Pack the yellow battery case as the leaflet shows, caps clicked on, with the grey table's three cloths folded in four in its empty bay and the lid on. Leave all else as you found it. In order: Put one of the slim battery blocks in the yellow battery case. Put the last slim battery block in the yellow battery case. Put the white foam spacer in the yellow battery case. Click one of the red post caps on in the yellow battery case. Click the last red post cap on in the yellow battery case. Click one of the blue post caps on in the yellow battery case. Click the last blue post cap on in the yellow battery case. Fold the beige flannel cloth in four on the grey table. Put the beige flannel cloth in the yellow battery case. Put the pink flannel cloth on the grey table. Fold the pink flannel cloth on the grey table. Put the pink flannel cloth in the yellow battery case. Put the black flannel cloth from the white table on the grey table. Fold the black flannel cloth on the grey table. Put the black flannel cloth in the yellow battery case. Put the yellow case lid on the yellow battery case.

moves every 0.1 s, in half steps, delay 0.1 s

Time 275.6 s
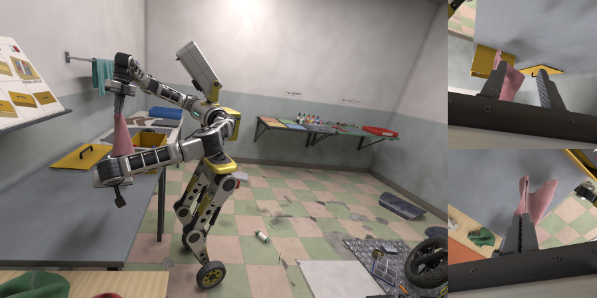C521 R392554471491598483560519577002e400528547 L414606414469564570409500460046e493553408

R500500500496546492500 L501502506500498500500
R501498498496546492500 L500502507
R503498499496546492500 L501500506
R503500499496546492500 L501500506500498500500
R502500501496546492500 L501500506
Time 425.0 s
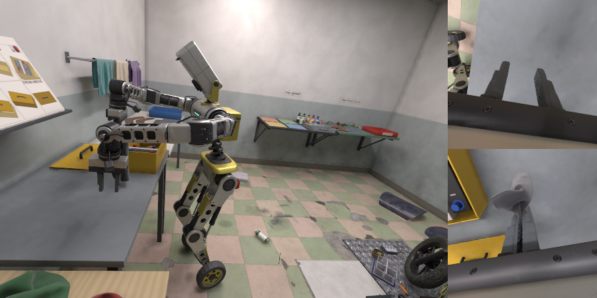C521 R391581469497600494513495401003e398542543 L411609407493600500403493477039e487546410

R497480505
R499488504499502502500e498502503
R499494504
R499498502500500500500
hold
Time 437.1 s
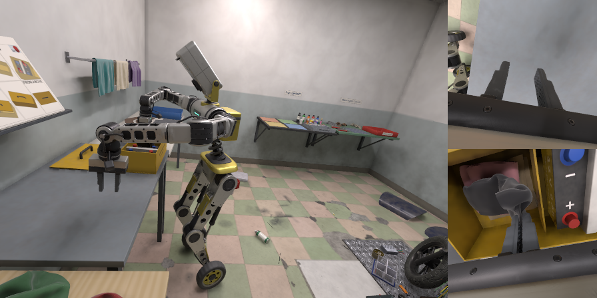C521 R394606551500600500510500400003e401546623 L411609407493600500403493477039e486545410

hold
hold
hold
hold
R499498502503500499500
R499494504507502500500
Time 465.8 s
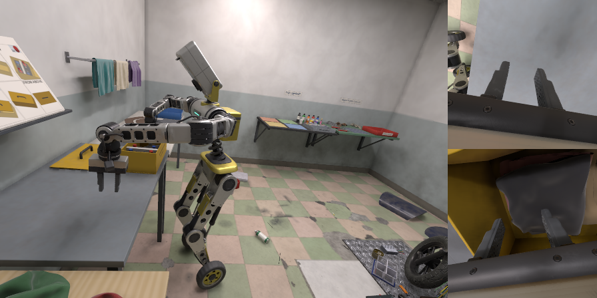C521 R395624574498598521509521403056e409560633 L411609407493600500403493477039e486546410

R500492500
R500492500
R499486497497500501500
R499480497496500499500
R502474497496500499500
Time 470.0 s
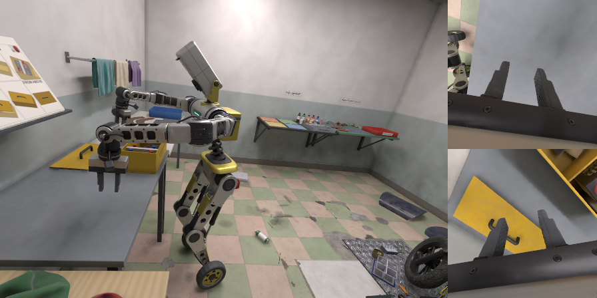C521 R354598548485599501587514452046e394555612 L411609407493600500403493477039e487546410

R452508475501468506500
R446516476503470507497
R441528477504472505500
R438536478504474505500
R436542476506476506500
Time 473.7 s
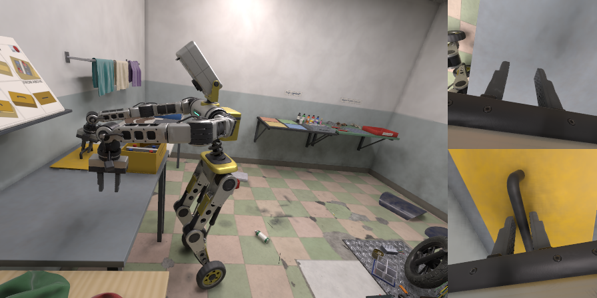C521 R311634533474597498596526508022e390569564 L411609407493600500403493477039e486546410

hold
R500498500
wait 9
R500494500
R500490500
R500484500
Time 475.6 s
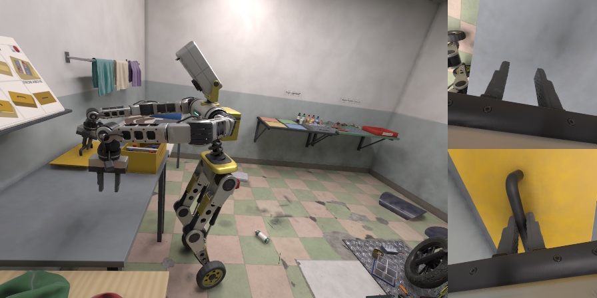C521 R312628533474597498596526509013e389566570 L411609407493600500403493477039e486546410

R511450502
R518448502
R527446503
R534446503
R540448505
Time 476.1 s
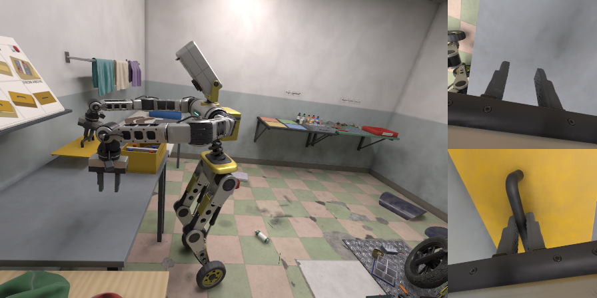C521 R316615534474596498596526508013e387560580 L411609407493600500403493477039e486546410

R546450507
R549450506
R550450505
R550454505
R553460507
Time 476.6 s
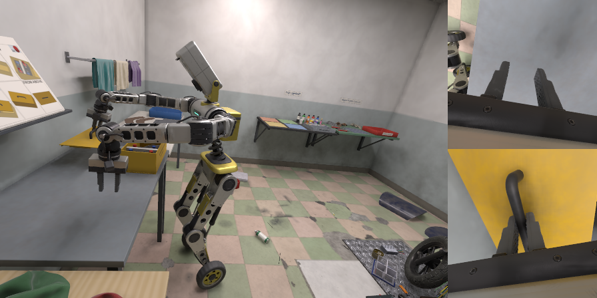C521 R329601535474596498596526508013e388555593 L411609407493600500403493477039e486546410

R558472507
R560482507
R564490509e509492533
R567496509e512494537
R568500510
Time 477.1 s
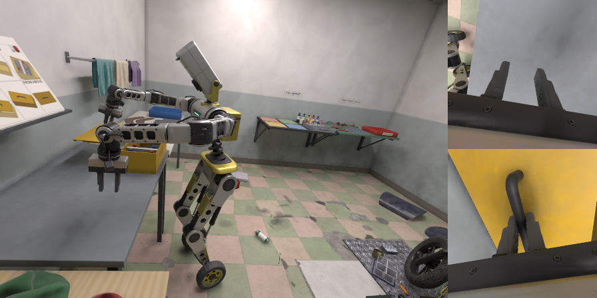C521 R345594537474596498596527508013e390553603 L411609407493600500403493477039e487546410

R568498510
R568500510
R568500507
R568498507
R568498510
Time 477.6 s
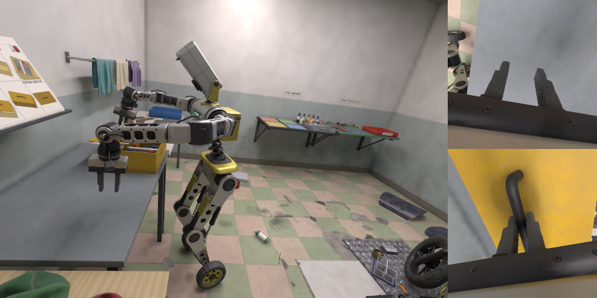C521 R364594540474596498596527508013e393553611 L411609407493600500403493477039e486546410

R568500510
R565500510
R562500508
R558502507
R550504507
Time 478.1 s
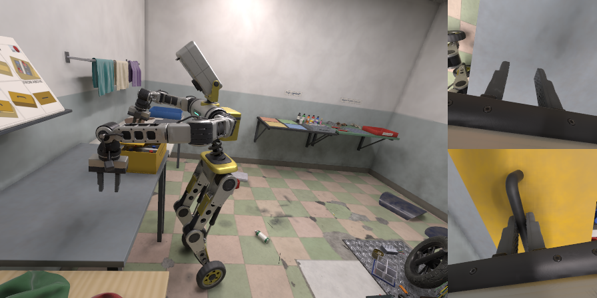C521 R382594543474596497596527508013e396553615 L411609407493600500403493477039e486546410

R542506506
R534510503e501496498
R529510503
R522510503
R518510502
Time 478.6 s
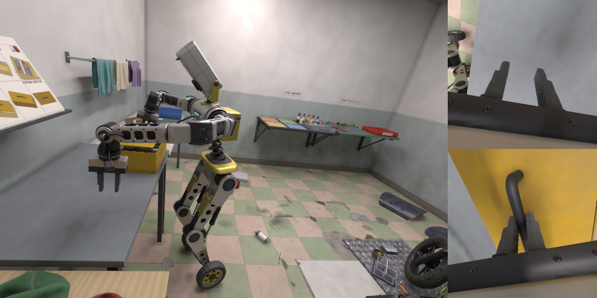C521 R393597544474596498596526508013e396553616 L411609407493600500403493477039e486546410

R512506501
R507502500
hold
hold
hold
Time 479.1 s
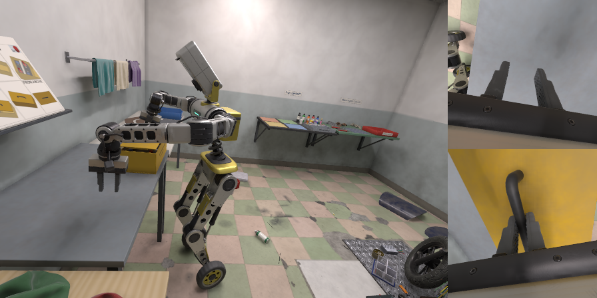C521 R396599544474597498596526508013e396554616 L411609407493600500403493477039e486546410

hold
R501502503
R499504504
R501506503
R500508500
R500508500
R500506500
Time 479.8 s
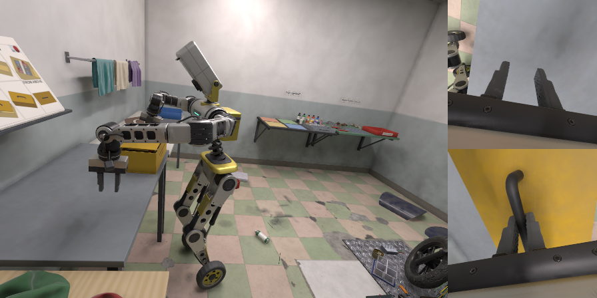C521 R396600545474597498596526509013e396554617 L411609407493600500403493477039e487546410

R500506500
R500506500
R500504500
R500504500
R502504501
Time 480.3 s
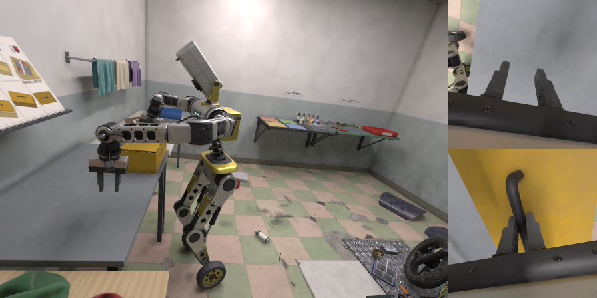C521 R396603545474597498596526508013e396555617 L411609407493600500403493477039e487546410

R502504501
R500506500
R500504500
R500502500
R500502500
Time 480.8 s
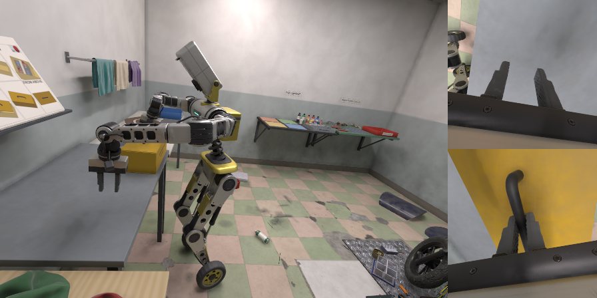C521 R396604545474597498596526508013e397556617 L411609407493600500403493477039e487546410

hold
hold
R500504500
R500506500
R500508500
R500510500
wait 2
R500506500
R500502500501500498511
hold
R500500500500500500500
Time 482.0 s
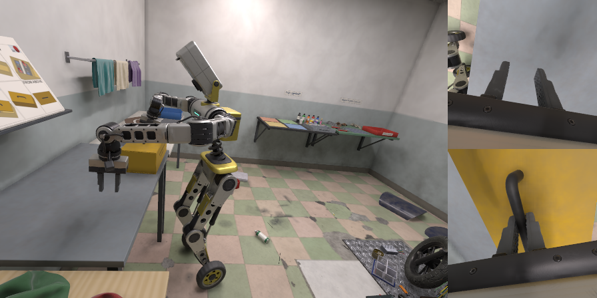C521 R396605545474597498596526508024e396556617 L411609407493600500403493477039e486546410

hold
R500498500500500500518
hold
hold
R500498500
R501492498
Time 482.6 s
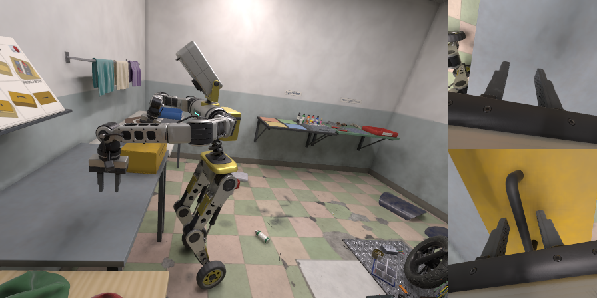C521 R396604545474597498596526509042e396556617 L411609407493600500403493477039e487546410

R503484499
R504476501500500500504
R504468501
R504460501500500500504
R503456507
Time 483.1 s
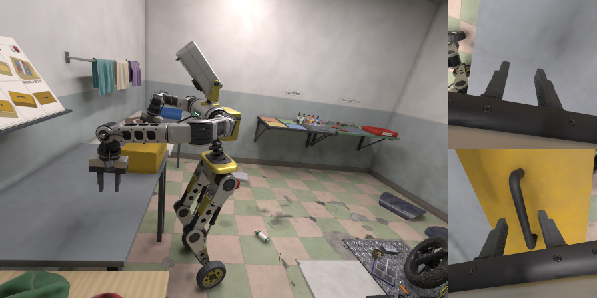C521 R397599545474597498596526509046e396554616 L411609407493600500403493477039e486546410

R501454513500502500507
R495456528500506500500
R491462542501508503509
R486470553501508503500
R483474558501510503508
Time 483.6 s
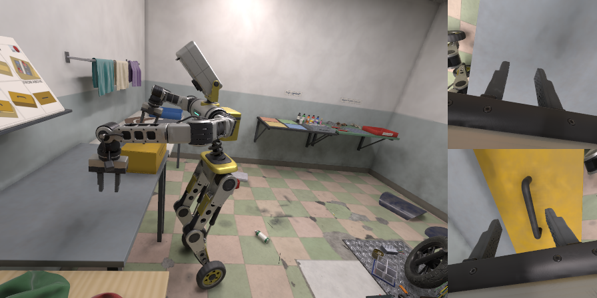C521 R396587551473596499596527505066e399550621 L411609407493600500403493477039e486546410

R480474561501512503500
R480476561502510501507
R483478558502510501500
R483478554501510503505
R485480548501508503500
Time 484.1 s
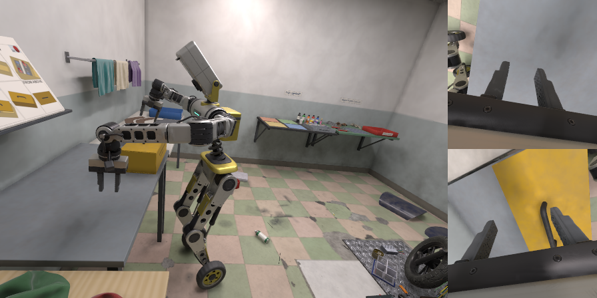C521 R392581566471596501596529497081e411550635 L411609407493600500403493477039e487546410

R489484541501508503503
R490488532501506503500
R492490523502504501500
R494494516
R496498509500502500500
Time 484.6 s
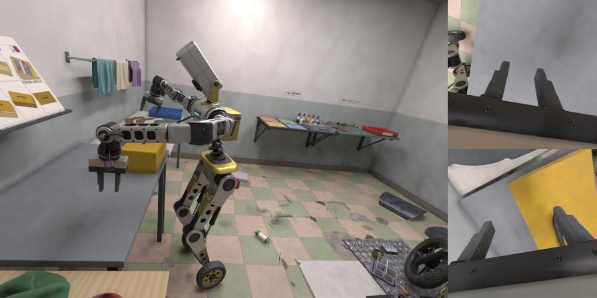C521 R388576578469595504595531490089e419550641 L411609407493600500403493477039e487546410

hold
hold
R500500500
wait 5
R500502500
hold
hold
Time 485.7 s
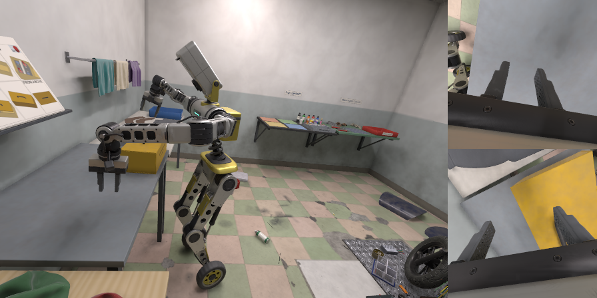C521 R388576579469595504594531489089e420551642 L411609407493600500403493477039e486546410

hold
hold
hold
hold
hold
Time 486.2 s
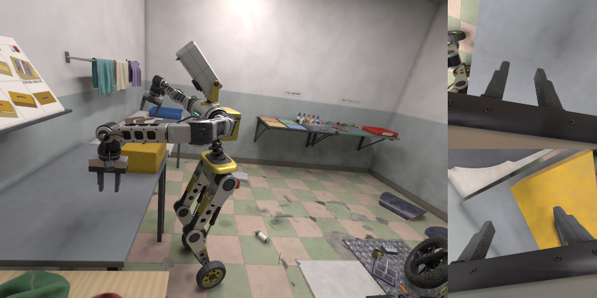C521 R388576579469595504594531489089e420551642 L411609407493600500403493477039e486546410

hold
hold
hold
hold
hold
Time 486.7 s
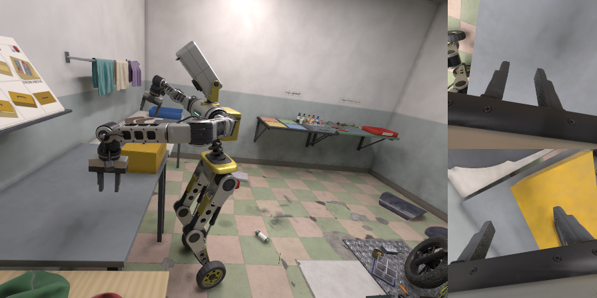C521 R388576579469595504594531489089e420551642 L411609407493600500403493477039e486546410

done
